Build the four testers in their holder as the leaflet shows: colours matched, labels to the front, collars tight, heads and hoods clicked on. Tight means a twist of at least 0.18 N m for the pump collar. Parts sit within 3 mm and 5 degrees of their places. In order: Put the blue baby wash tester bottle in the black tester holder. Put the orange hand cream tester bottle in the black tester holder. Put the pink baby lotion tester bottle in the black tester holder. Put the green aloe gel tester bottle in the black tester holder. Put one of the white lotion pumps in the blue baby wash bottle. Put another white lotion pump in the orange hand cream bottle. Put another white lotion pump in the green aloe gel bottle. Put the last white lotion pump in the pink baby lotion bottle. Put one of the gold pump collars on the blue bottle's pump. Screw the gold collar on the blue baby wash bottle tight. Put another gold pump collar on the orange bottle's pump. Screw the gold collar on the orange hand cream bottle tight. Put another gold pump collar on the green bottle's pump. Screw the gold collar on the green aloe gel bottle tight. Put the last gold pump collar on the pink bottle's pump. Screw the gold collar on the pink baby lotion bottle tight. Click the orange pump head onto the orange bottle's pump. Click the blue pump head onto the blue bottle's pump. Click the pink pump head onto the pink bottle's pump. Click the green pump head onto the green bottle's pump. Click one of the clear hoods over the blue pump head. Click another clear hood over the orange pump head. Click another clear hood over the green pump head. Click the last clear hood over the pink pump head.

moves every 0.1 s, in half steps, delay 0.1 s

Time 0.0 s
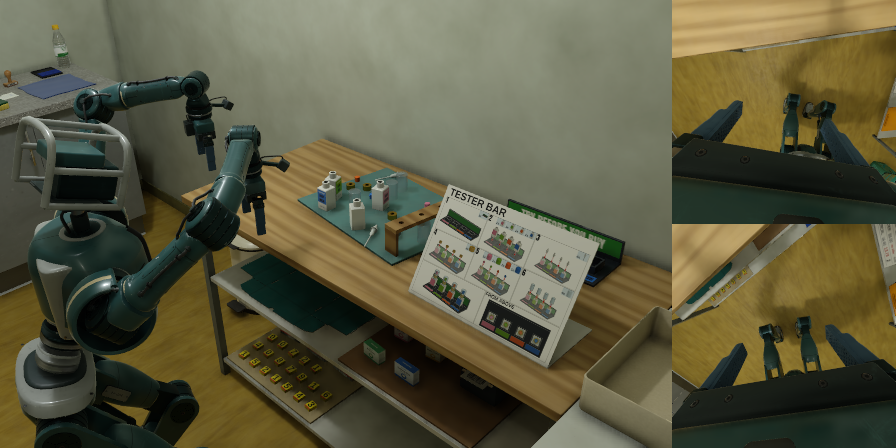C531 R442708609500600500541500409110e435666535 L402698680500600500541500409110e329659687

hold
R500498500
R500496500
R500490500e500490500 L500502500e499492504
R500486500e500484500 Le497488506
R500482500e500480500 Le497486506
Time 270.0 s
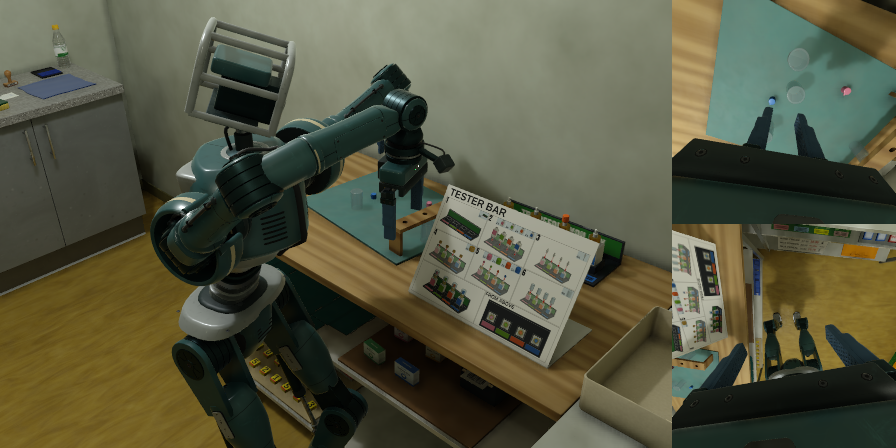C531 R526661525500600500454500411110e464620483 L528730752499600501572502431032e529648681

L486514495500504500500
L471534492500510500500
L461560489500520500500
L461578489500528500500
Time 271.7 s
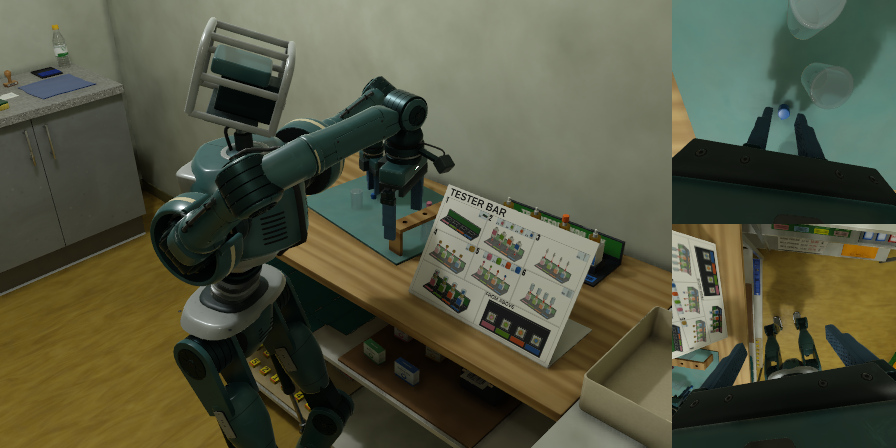C531 R526661525500600500454500411110e464620483 L518762750499600502545502411032e522659690

L500522500
L500512500
L500506500
hold
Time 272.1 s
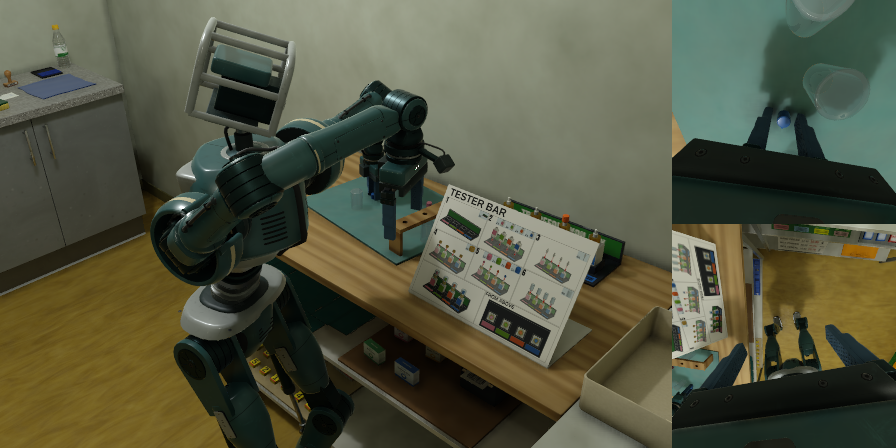C531 R526661525500600500454500411110e464620483 L518767750499600502544502410032e521663692

L500500500
L500500500500500500468
L500500500
hold
hold
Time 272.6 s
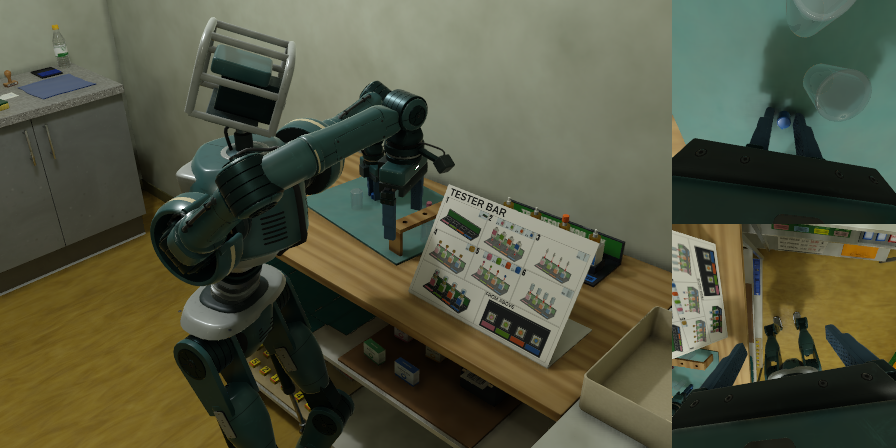C531 R526661525500600500454500411110e464620483 L518767750499600502544502410023e521663692

hold
hold
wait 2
L500480500
L500458500500498500500
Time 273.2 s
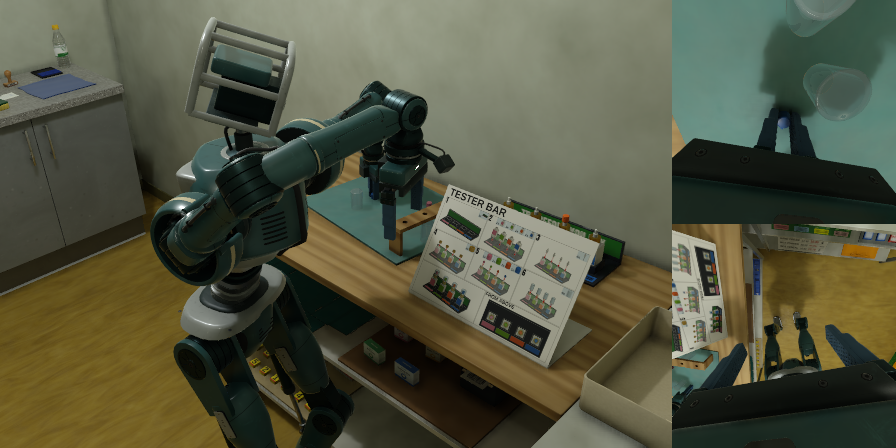C531 R526661525500600500454500411110e464620483 L518767750499600502544502410017e521663692

L502440500500494500500
L504428500500488500500
L512406503500478500500
L522388504498470500500
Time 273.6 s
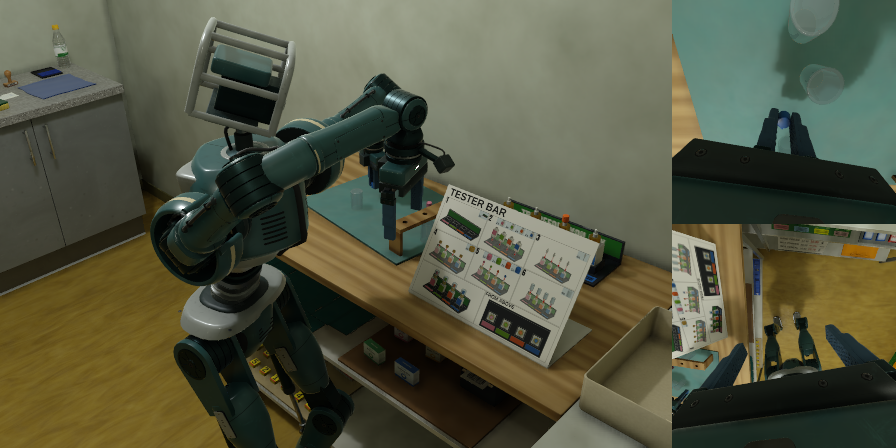C531 R526661525500600500454500411110e464620483 L518755750499600502549502413017e524656688

L534392505498470500500
L540410507500474500500
L539436509500482500500
L533458509500490500500
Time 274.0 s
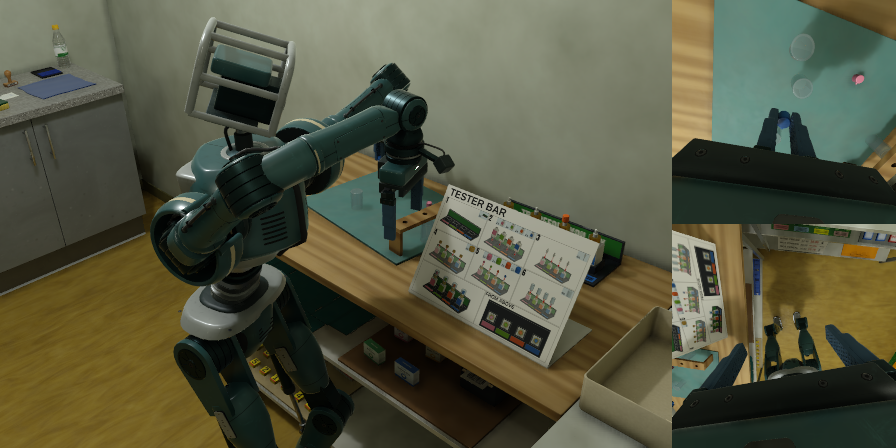C531 R526661525500600500454500411110e464620483 L525732751499600502566502425017e529647681

L518480505
hold
hold
hold
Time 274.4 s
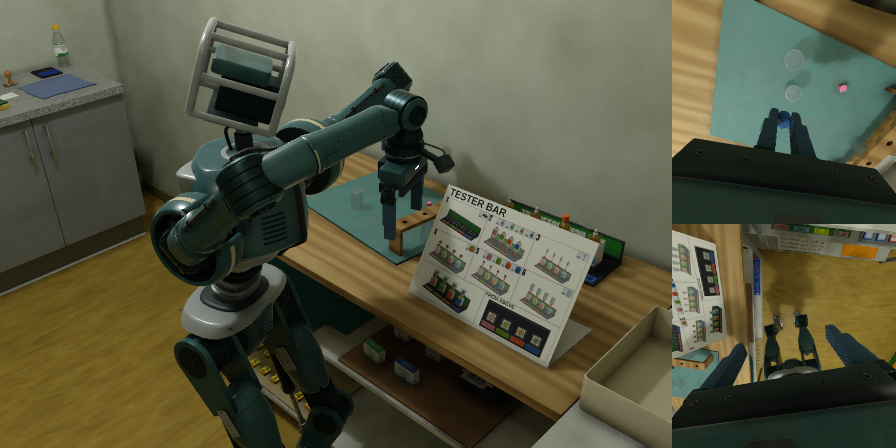C531 R526661525500600500454500411110e464620483 L529726752499600502569502428017e530646680

hold
B501500500
B508498497
B520495491
L504498496 B534491485
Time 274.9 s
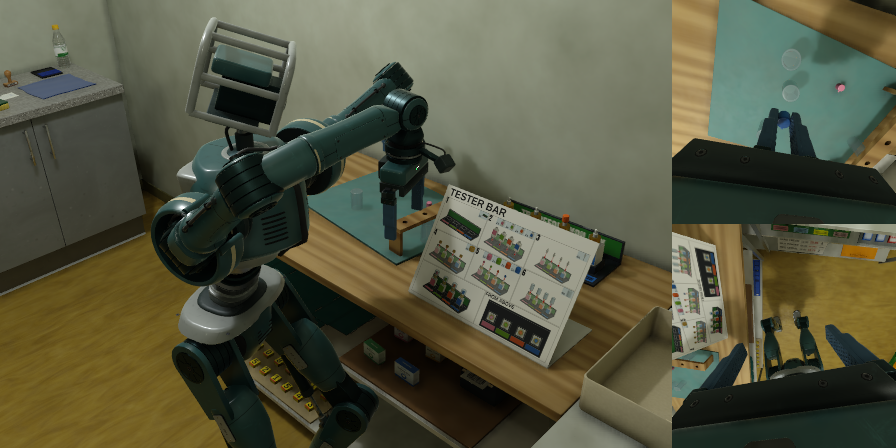C531 R527661523501600500453500412110e465620483 L532727750499600501569501428017e531646679

B545488480
B553486476
B557485474
B557485474
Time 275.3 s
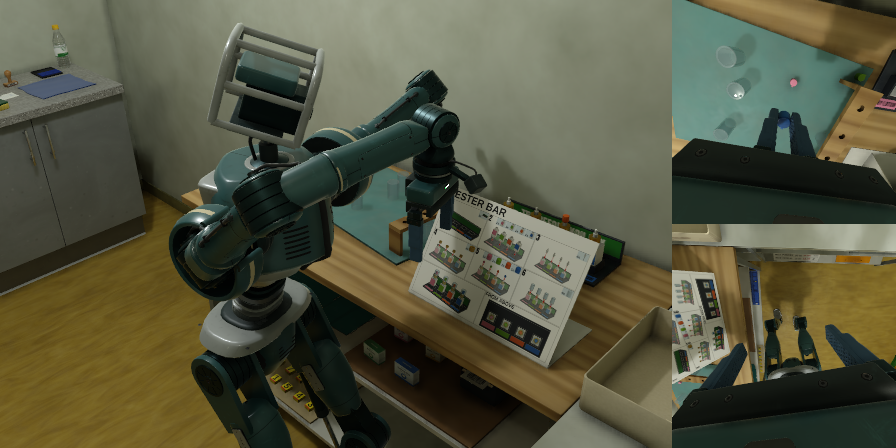C531 R539661503500600500448500415110e473620469 L558727729499600502564502423017e550646661

B554485476
B547487479
B537490484
B524494489
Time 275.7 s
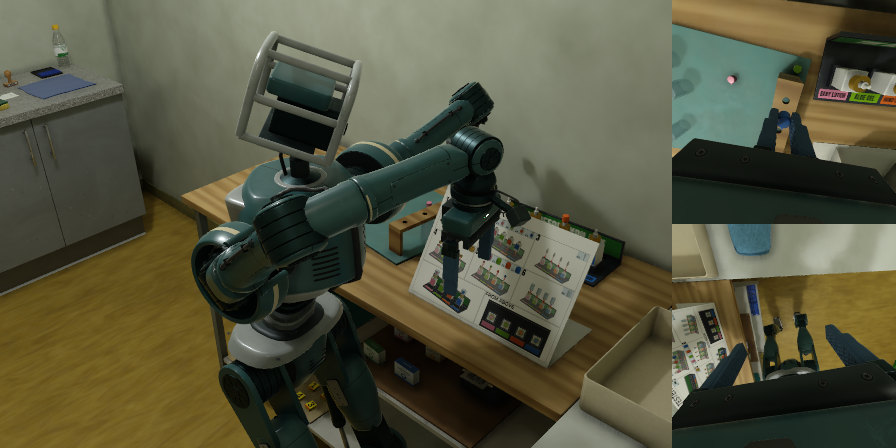C531 R550662481500600500442500418110e482620450 L583726706499600502559502419017e573646635

B510498495
B508499496
B517499492
B532497486
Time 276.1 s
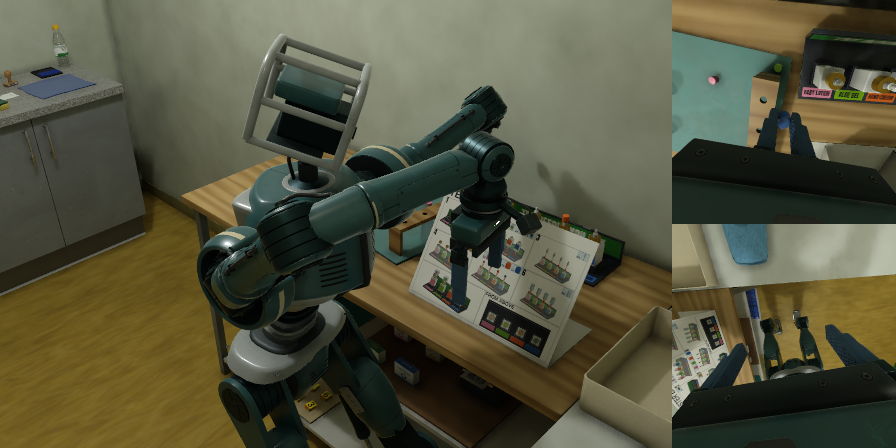C531 R552661475501600500440500420110e485620444 L592727698499600501557502418017e580646627

B545496480
B555494476
B560494473
B560494473
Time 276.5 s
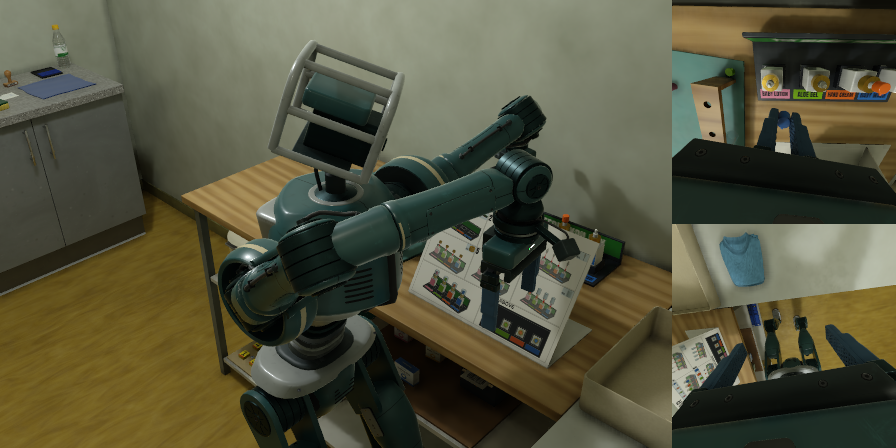C531 R563661455500600500435500424110e492620431 L617727676499600502552502414017e598646609

B556494475
B549495478
B539496483
B525497489
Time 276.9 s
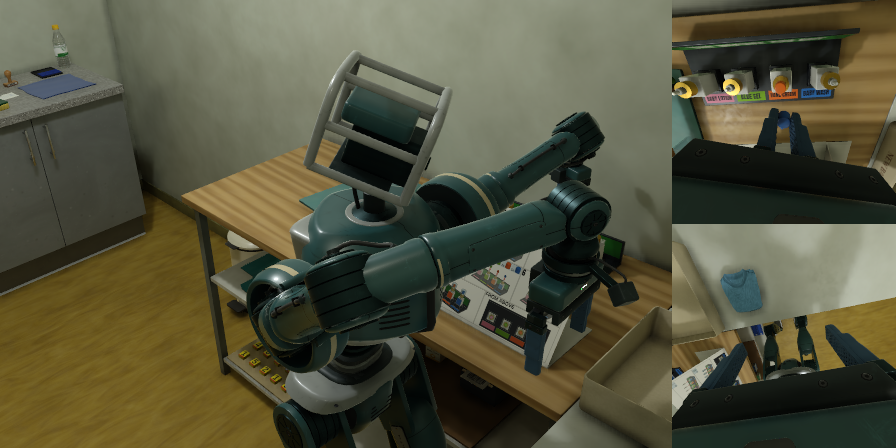C531 R573662435500600500430500428110e501620413 L641727652499600502546502411017e621646583

B511499495
hold
hold
hold
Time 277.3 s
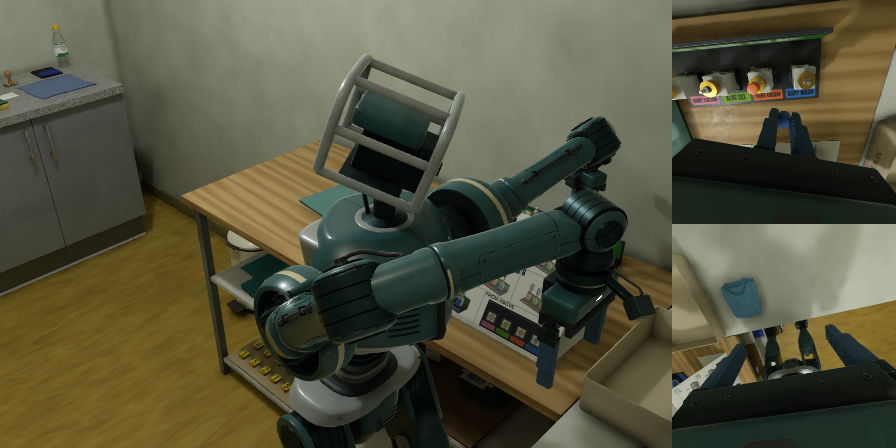C531 R575661429500600500429500430110e504620408 L648727644499600502544502410017e626646575

hold
hold
hold
hold
hold
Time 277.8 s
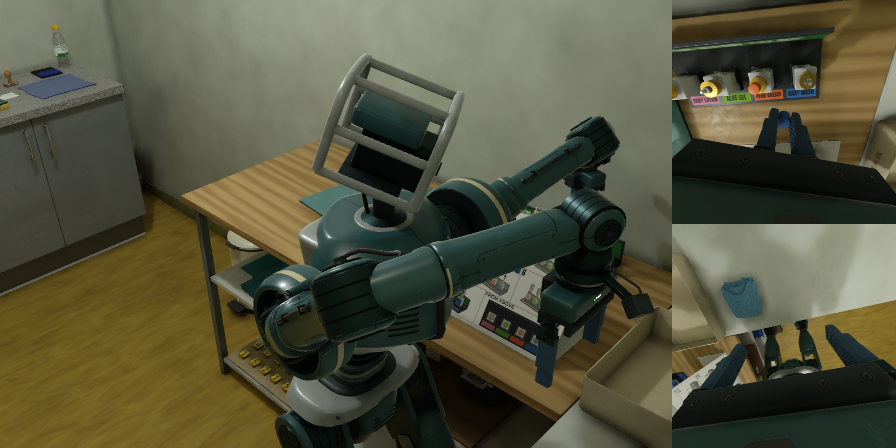C531 R575661429500600500429500430110e503620408 L648727644499600502544502410017e626646575

L516508496500490500500
L534518494500480500500
L546526493500470500500
L550528493500464500500
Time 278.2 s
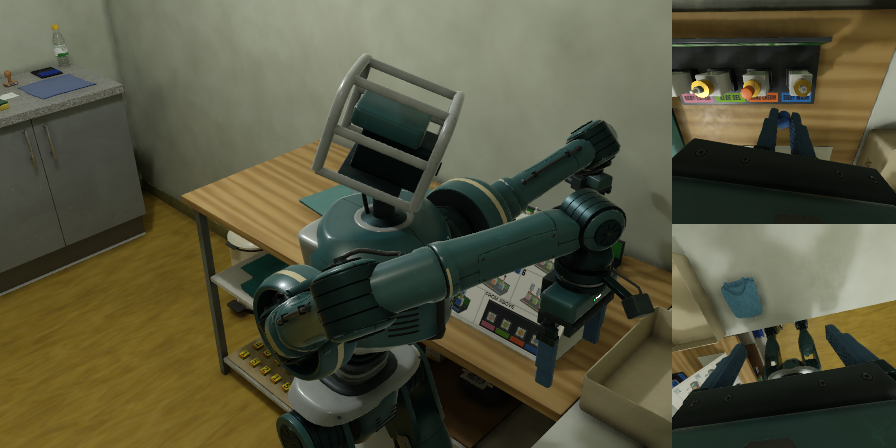C531 R575661428500600500429500430110e504620408 L653729643499600502553502415017e627648576

L543526492500470500500
L534518494500480498500
L518510498500490498500e494504510
Le494494508
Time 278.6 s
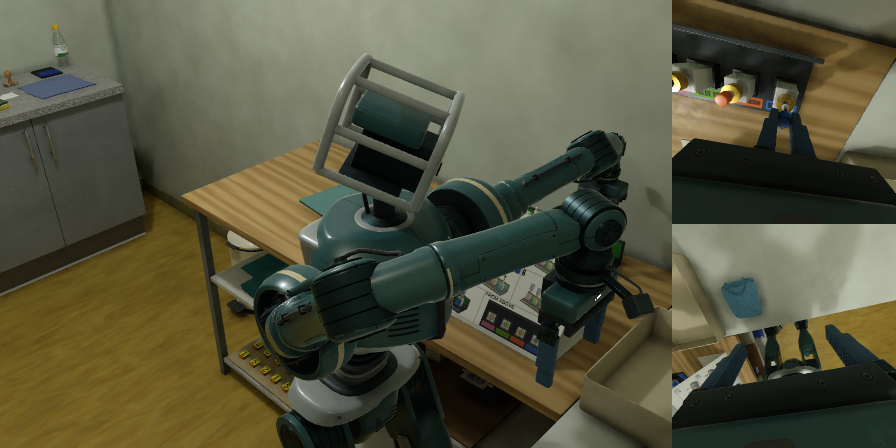C531 R575661428500600500429500430110e504620408 L661734641499600502569502427017e628655577

hold
L500500500
hold
hold
hold
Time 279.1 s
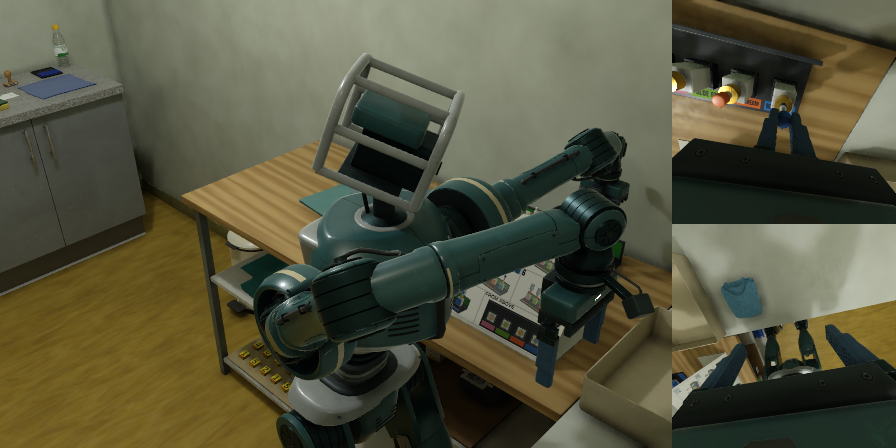C531 R575661428500600500429500430110e504620408 L661734641500600502569502428017e627654578

L500504500
L500512500500502502500
L500516500
L500518500
L500518500
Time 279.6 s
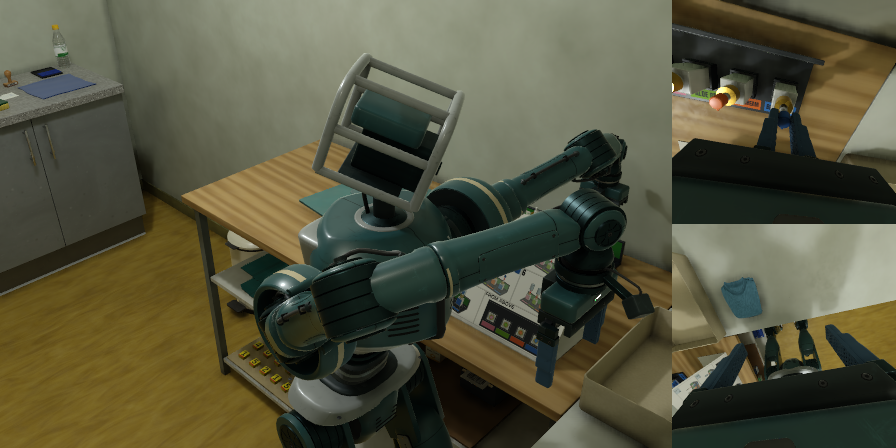C531 R575661428500600500429500430110e504620408 L661736641499600502568502427017e627655579

L500516500
L500516500
L500520500
L500522500
